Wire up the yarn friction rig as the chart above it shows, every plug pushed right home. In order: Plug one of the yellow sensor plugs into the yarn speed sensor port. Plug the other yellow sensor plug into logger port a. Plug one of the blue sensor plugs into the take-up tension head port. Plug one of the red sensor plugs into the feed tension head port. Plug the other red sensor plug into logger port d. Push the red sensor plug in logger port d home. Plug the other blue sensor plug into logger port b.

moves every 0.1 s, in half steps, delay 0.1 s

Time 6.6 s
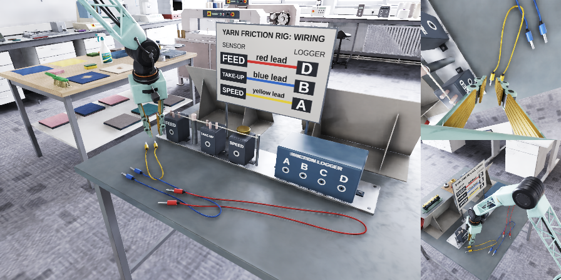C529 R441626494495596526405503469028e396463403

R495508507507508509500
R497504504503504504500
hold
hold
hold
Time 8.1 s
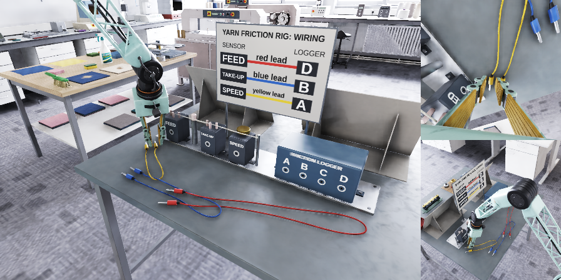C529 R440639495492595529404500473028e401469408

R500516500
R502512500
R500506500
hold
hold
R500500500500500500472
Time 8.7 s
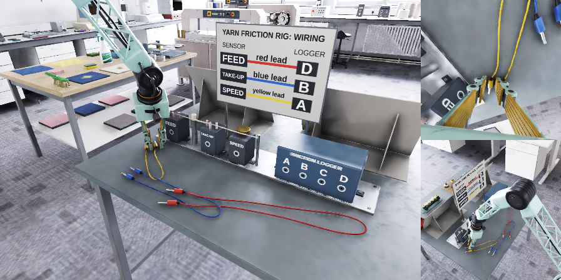C529 R440642495492595529404500473028e402470410

hold
hold
hold
hold
hold
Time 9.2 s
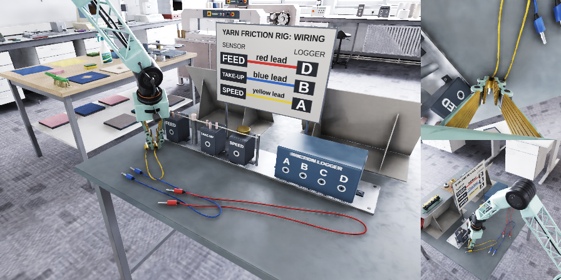C529 R440642495492595529404500473014e402470410

R500492500
R502476500
R504458497500504500500
R509444491500508500500
R521440481500514500500
R541444465500520502500
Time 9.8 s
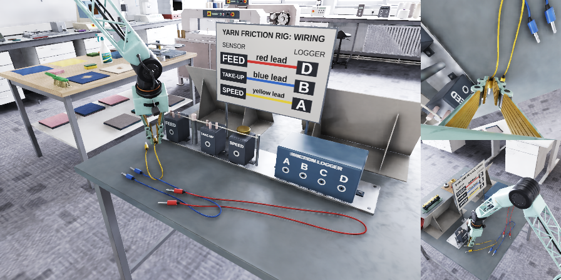C529 R441634494493595529403501476014e399466405

R557456449500524502500
R569472439500526500500
R571486433498528500500
R574494431498528500500
R572498429496528497500
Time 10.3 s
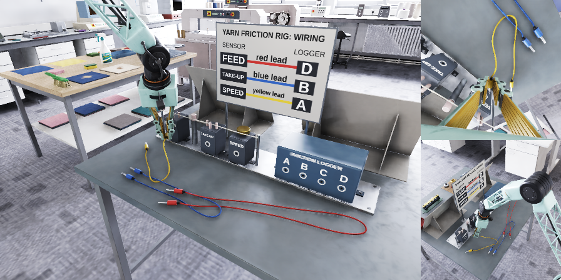C529 R458623478499595531400499501014e403459390

R572502427496528497500
R572502427496530497500
R574502427496528497500
R572502429496528497500
R572502429496528497500
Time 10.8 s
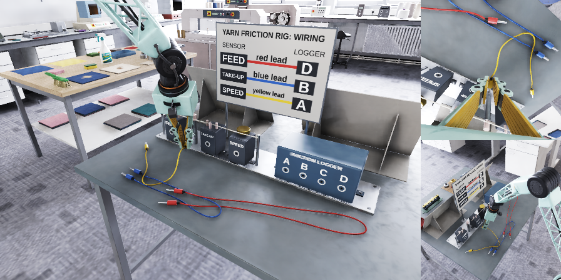C529 R478623459507595530404499527014e409458380

R571506433496528497500
R569508439498528498500
R565514450498524498500
R560520460496522497500
R556524473496520497500
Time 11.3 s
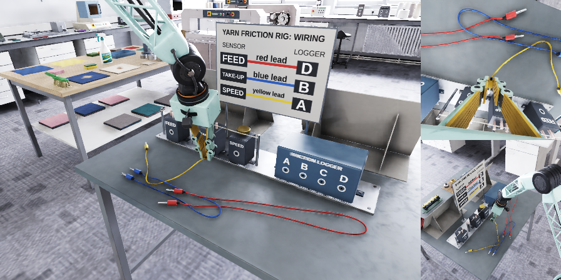C529 R497625443514595527413498549014e417460375

R552524487496516497500
R542520502499510496500
R532514516499506496500
R521506521
R515506522
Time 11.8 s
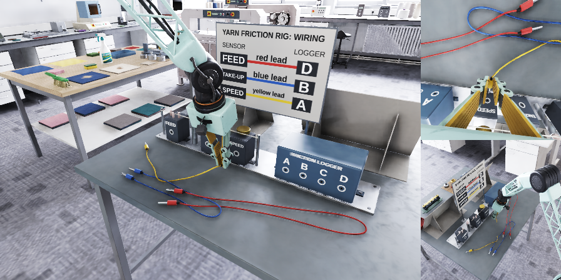C529 R508629442517596524419500558014e424465378

R508504513
R503500506
hold
hold
hold
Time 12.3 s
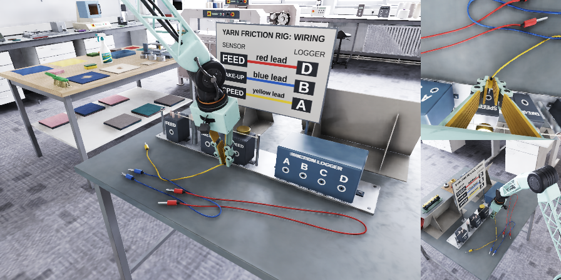C529 R510630444518595524419500558014e424466379

R502500502
R505500507
R507502509
R505502509
R505500509502500500500
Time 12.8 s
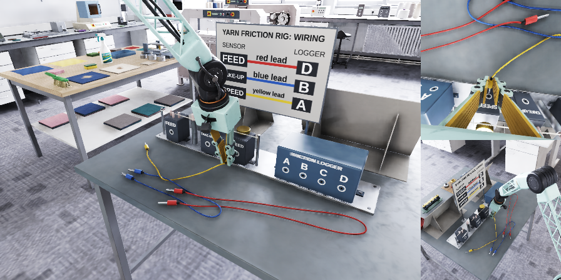C529 R511630446518596524419500558014e425467380

R505500509
R507500507
R507500509
R507500509
R507500509
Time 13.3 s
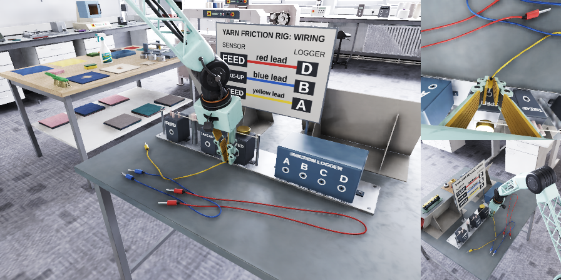C529 R513630448517595525419500558014e426468381

R507500509
R505500509
R505500509
R507500509
R509500511
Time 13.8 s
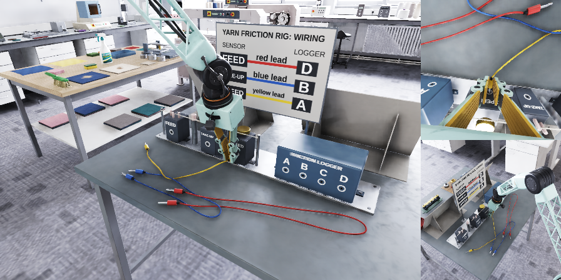C529 R514630450517595524419500559014e427470382

R510500513
R508502513
R509500511
R510502513
R512502516
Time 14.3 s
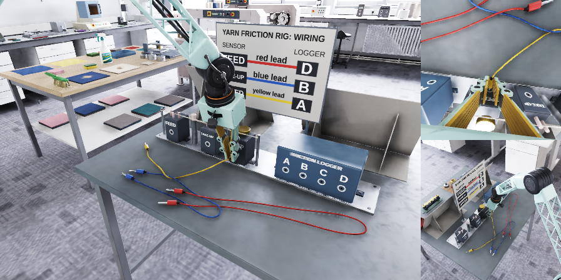C529 R515630452517596523419500558014e428471383

R514502518
R514502518
R512502518
R510502515
R510502513
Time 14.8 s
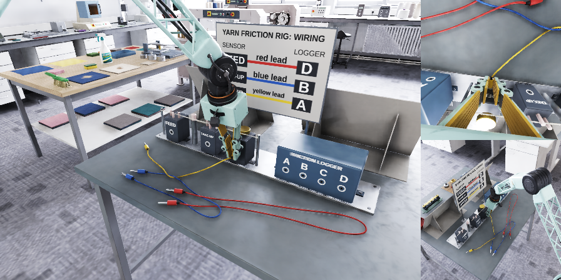C529 R517630454517596523419500559014e429472385

R510502513
R509502511
R505502509
R503502504
R502502502
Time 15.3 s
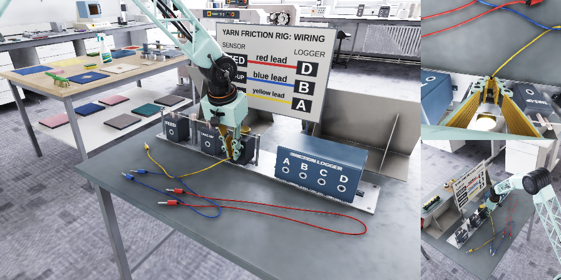C529 R517630454517596524419500558014e429472384

hold
hold
R500500500
hold
hold
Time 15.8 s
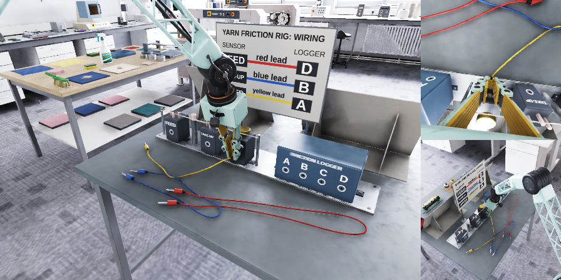C529 R517630454517595525419500558014e429472384

hold
R500500500498500500514
hold
hold
hold
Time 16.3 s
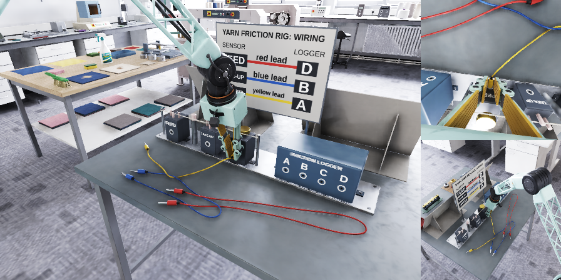C529 R517630454518596524419500559028e428472384

hold
hold
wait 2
R497484496
R491466491502498500500
R483448478502494500500
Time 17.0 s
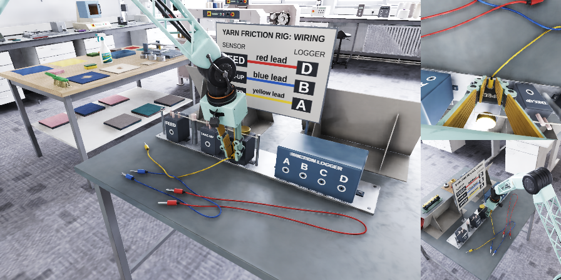C529 R517628454518595524419500558028e426469382

R472448468500490500500
R445456476500480502500
R420474495500474502500
R410490522498472502500
R408498542498472502500
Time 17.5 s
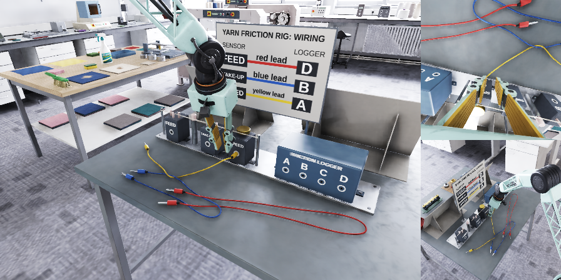C529 R503617449514595528410500545028e415459376

R410506555500472502500
R410506555499474504500
R410506557499474504500
R408506556499474504500
R410506557501474504500
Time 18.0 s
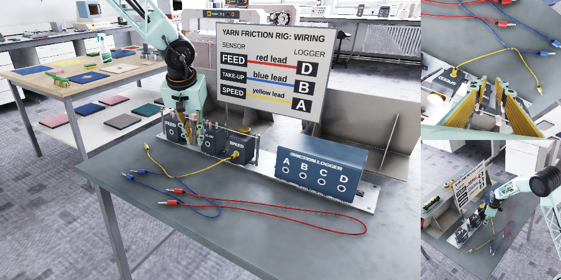C529 R478618463508595529402501522028e405457383

R410504557501474504500
R410506555502474502500
R408506554502474502500
R412510555501474504500
R416514551501474504500
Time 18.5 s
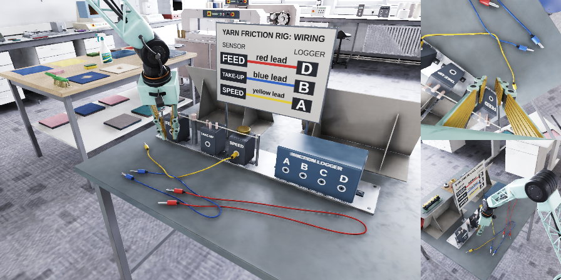C529 R454620478501595530400502498028e396456390

R425518547501476504500
R434518540501480504500
R447522533502484502500
R454522528502486502500
R463518523502488502500
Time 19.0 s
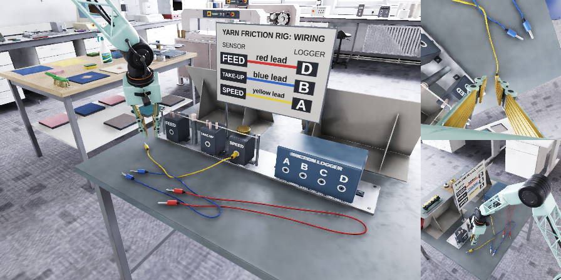C529 R436625489495595529402501480028e392459398

R474512517502492502500
R487506508502496502500
R496502503502498502500
hold
hold
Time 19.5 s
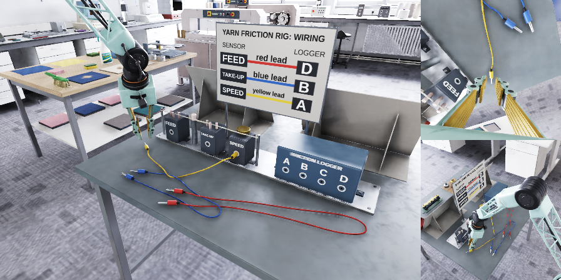C529 R431627492492595530403500475028e392460400

R502510500500494500500
R502520500500488500500
R502530500500484502500
R502534500500482502500
R504536503502484500500
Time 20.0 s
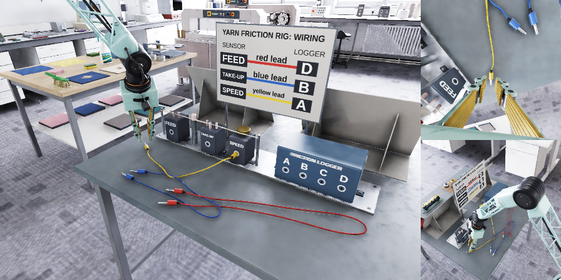C529 R431632492489595529406499466028e396464404

R502536500502488500500
R500534500
R500528500
R500520500500500498500
R500514500
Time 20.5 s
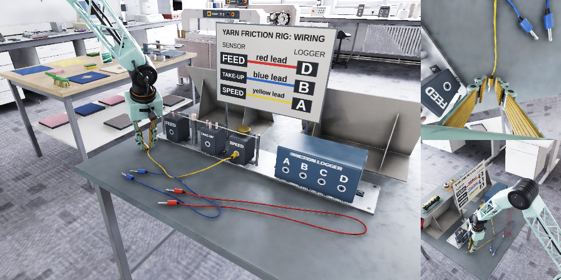C529 R431640492487595528409499459028e400468408

hold
R500502500
hold
hold
R500500500500500500490
R500500500500500500472
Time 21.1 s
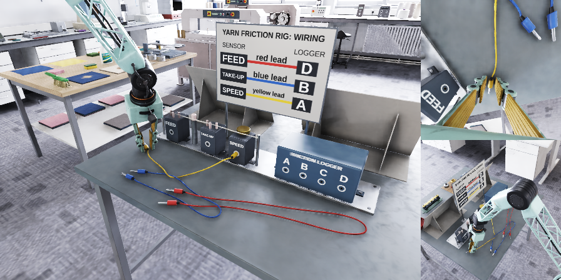C529 R431642492487595528409500459028e400469409

hold
hold
hold
hold
R500490500
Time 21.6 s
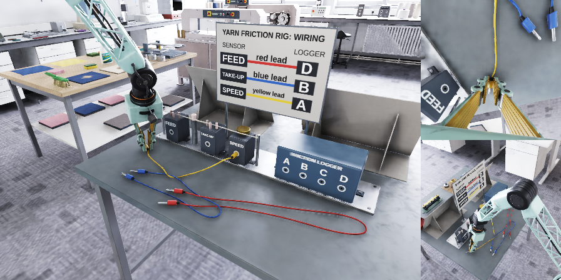C529 R431642492487595528409500459014e400469409

R500474498
R505456495500502500500
R511442491500506502500
R527438481500512502500
R549444466498516500500
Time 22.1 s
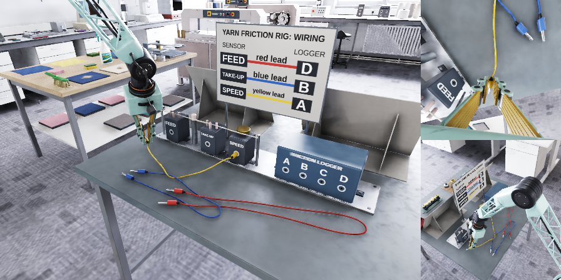C529 R434630490489595529407500463013e396462401

R567458452500520500500
R578474442500522502500
R583488436498522500500
R583496434498522500500
R583500434498522498500
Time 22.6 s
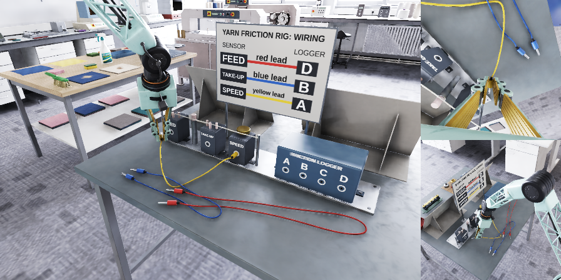C529 R455623474493595532402499482013e403458389

R585502435498522498500
R583502436496522497500
R583502434496522497500
R583500434496524497500
R584500432497524496500
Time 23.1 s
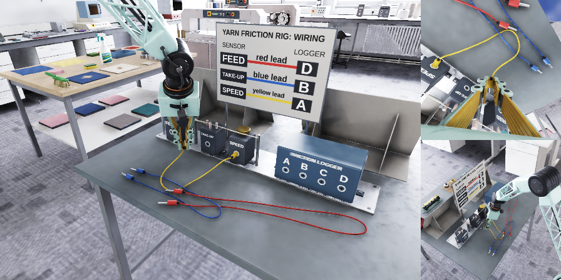C529 R478623457499595532400498503013e412459379

R581502434499522496500
R583502434498522498500
R583500436498522498500
R583500436496522497500
R583502434496522497500
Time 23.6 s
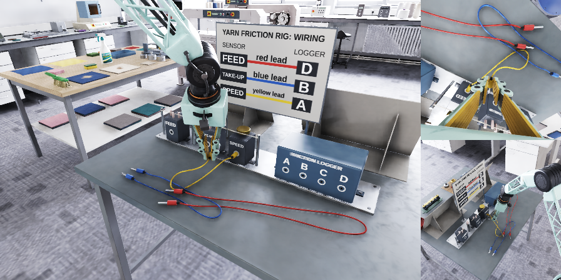C529 R501623439506595531403498523013e421461370

R583502434498524498500
R583502434498524498500
R583500436499522496500
R583504438499522496500
R578508444499522496500
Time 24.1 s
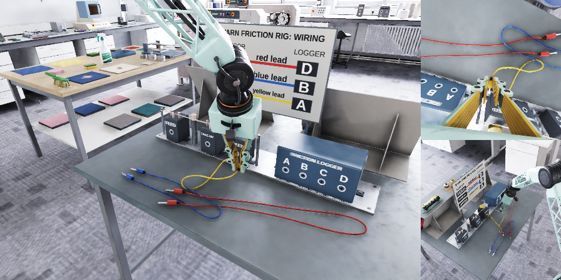C529 R523623421512595529410498543013e431465362

R575514453496520497500
R570516463496518497500
R564522476499516496500
R556524489499514496500
R546520504499510496500
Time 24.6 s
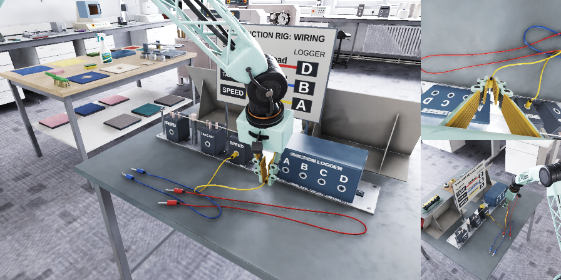C529 R542628412516595526418498557013e442472360

R536514517
R523508523
R517506522
R508502515
hold
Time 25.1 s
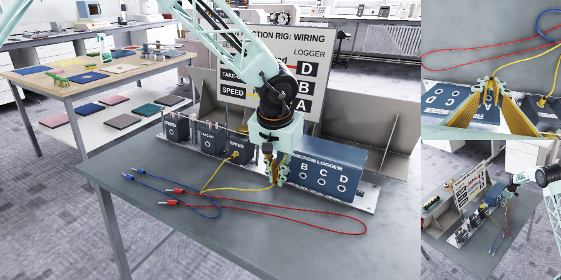C529 R548630416518595525419500558014e445477363

hold
hold
R502500500502502500500
R503502504
R505502509500502500500
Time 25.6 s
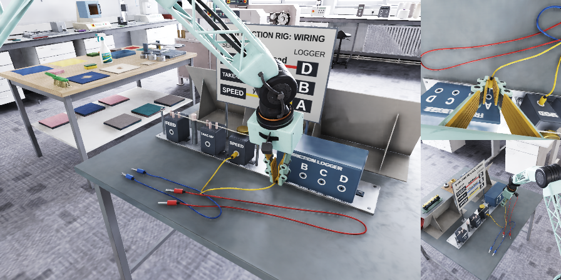C529 R548630417518595526419500559014e446477363

R507502509500502500500
R507500509
R507500509
R505500509
R505500507
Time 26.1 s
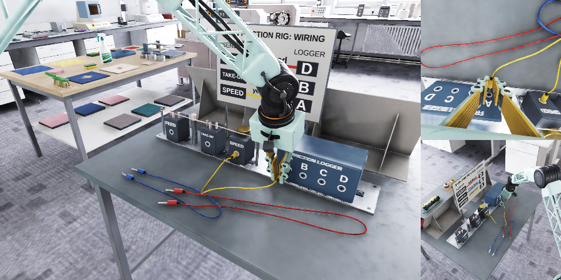C529 R550630420518595525420499560014e447478365

R507500507
R507498509
R507498509
R507498509
R507500509
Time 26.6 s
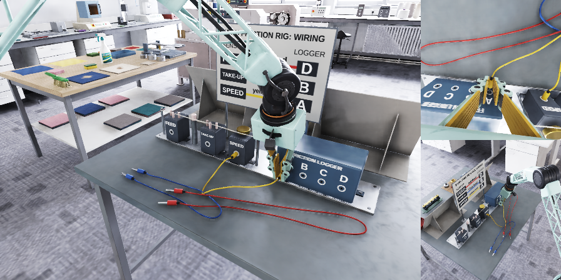C529 R552630422518595525420500560014e447480366

R507500509
R507500509
R509502511
R509502511
R509502511
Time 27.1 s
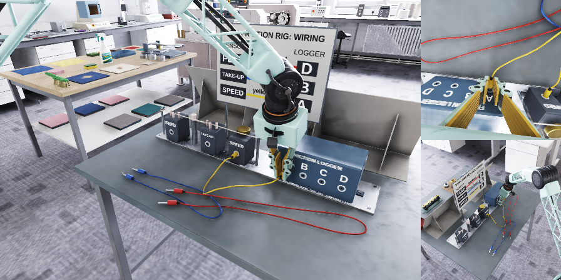C529 R553630424518595525420499560014e448481367

R509500511
R510500513
R512500516
R512502516
R512502516
